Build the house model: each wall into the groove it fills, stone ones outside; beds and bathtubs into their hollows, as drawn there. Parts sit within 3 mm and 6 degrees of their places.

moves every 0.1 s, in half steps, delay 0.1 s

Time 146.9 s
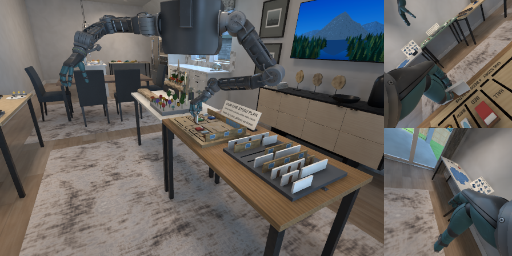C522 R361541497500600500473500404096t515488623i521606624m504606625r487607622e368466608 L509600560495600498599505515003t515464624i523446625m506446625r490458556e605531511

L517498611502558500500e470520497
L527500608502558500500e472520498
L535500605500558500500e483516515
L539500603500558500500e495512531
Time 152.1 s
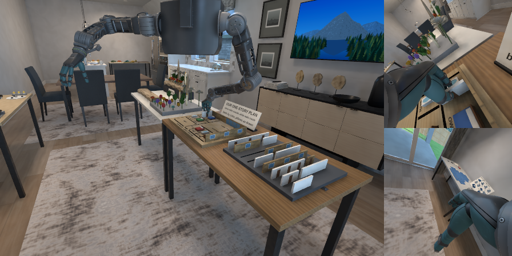C522 R361541497500600500473500404096t515488623i521606624m504606625r487607622e368466608 L536622642498600501545502410004t515465624i523446626m506446625r490458556e590543547

Lt501493498i499504499m500503499
L500500500t500501500i500501500m500501500
Lt500502500i500498500m500498500
Lt500504500i500495500m500496500
Lt500510500i501487500m500487500r500501502
Lt500513500i500485500m500484500r500501505
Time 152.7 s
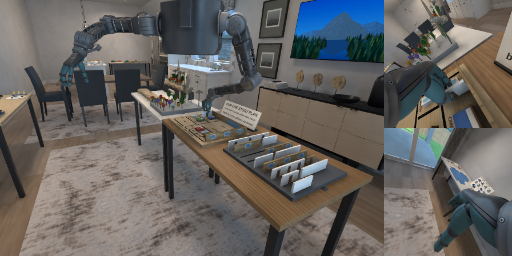C522 R361541497500600500473500404096t515488623i521606624m504606625r487607622e368466608 L536622642498600501545501410014t515469624i524441626m506441625r490458556e590543547

Lt500509500i500487500m500488500r500502507
Lt500503500i500494500
Li500498500r500501505
hold
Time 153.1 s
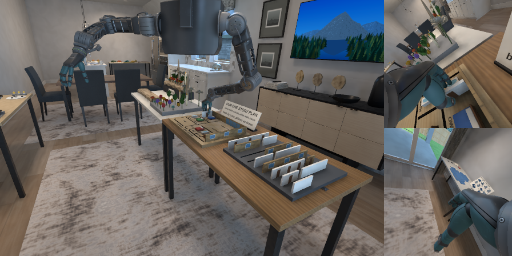C522 R361541497500600500473500404096t515488623i521606624m504606625r487607622e368466608 L536622642498600501545501410034t514478624i524429626m506429625r490460563e590543547

hold
hold
L500488500
L500468500r500500501
L499448488
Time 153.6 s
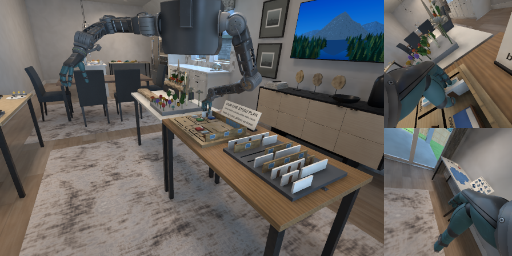C522 R361541497500600500473500404096t515488623i521606624m504606625r487607622e368466608 L536621642498600501545501410034t515477624i524429626m506429625r490460565e591542547

L495430466e527492466
L488438435500496502500e530492447
L484464409500492502500e530490433
L483488393498486500500e532484429
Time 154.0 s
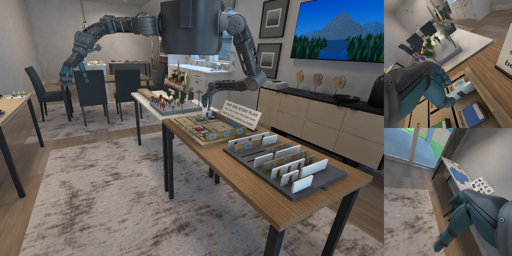C522 R361541497500600500473500404096t515488623i521606624m504606625r487607622e368466608 L535609635498600501546502411034t515477624i524429626m506429625r490460566e596541541

L480498387498480500500
L480500387500474500500
L482502385500468500500
L482502387500462500500
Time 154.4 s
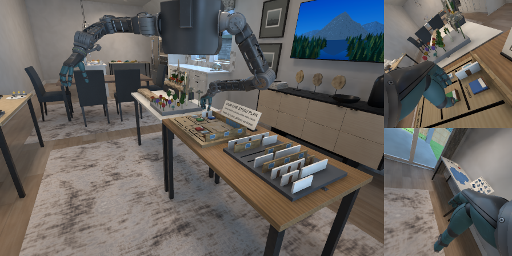C522 R361541497500600500473500404096t515488623i521606624m504606625r487607622e368466608 L531607609498600501560502420034t515477624i524429626m506429625r490460566e606534524

L483502389500456500500
L482500387500454502500
L482500387498454502500
L482500387498456500500
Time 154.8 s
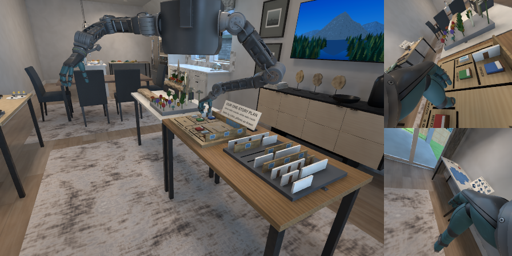C522 R361541497500600500473500404096t515488623i521606624m504606625r487607622e368466608 L527607585498600501582503443034t515477624i524429626m506429625r490460566e616524520

L483502389500456500500e527468490
L484502387498454502500e523470492
L489500389498454502500e522470498
L495498390500456500500
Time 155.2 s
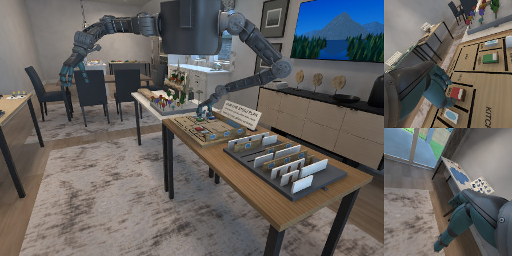C522 R361541497500600500473500404096t515488623i521606624m504606625r487607622e368466608 L524607564497600500595503469034t515477624i524429626m506429625r490460566e620519519

L501500388500456500500
L506500387498454502500
L513500391498454502500
L521500390498456500500
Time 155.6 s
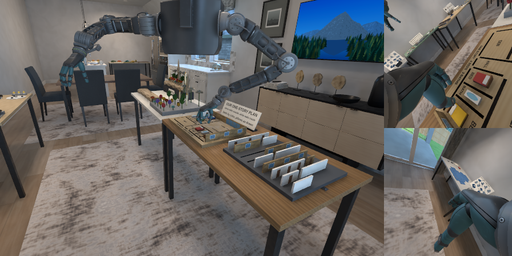C522 R361541497500600500473500404096t515488623i521606624m504606625r487607622e368466608 L524607540497600499600503502034t515477624i524429626m506429625r490460566e625513519

L529500389500456500500
L537500394500454500500
L546502398498454500500
L552502403498454500500
